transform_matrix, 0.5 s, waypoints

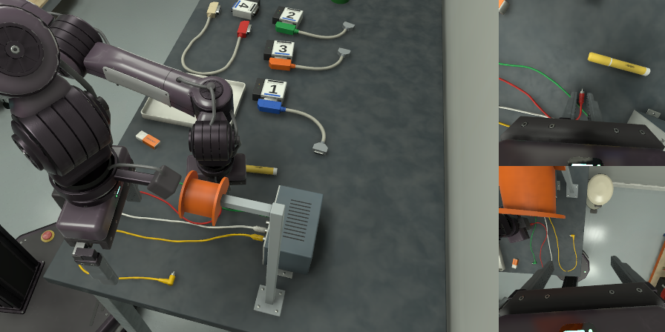R 531 -194 288, 0 0 -100, 0 -100 0, 110. L 613 46 33, -2 15 -99, 99 13 0, 18. Camera 728 -430 787, -6 58 -81, 100 9 -1
right matrix: 1.000 0.001 -0.001 0.531 0.001 -1.000 0.001 -0.194 -0.001 -0.001 -1.000 0.288; gripper: 0.110
left matrix: -0.126 0.992 -0.023 0.613 0.980 0.128 0.154 0.046 0.156 -0.003 -0.988 0.033; gripper: 0.018

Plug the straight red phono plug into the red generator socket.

right matrix: 1.000 0.001 0.000 0.532 0.001 -1.000 0.000 -0.195 0.000 0.000 -1.000 0.288
left matrix: -0.122 0.992 -0.019 0.614 0.981 0.124 0.149 0.042 0.150 -0.001 -0.989 0.015
